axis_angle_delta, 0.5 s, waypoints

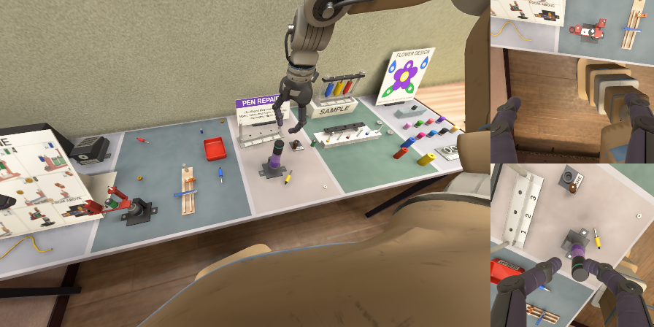R 401 -296 1020, 0 0 -100, -95 -31 0, 26, tips 0 -22 146, 0 21 146. L 283 297 1166, 0 0 -100, 0 -100 0, 126, tips 0 75 146, 0 -74 147. Base. Camera 89 -30 1356, 55 -23 -81, -38 -92 0

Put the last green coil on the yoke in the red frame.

right position: 0.0 -0.1 0.0; gripper: 2.6; thumb: 0.0 0.0 0.0; index: 0.0 0.1 0.0
left position: 0.0 -0.1 0.0; rotation: -0.98 0.21 -0.04 0.1
base: 0.3 -11.4 -0.2
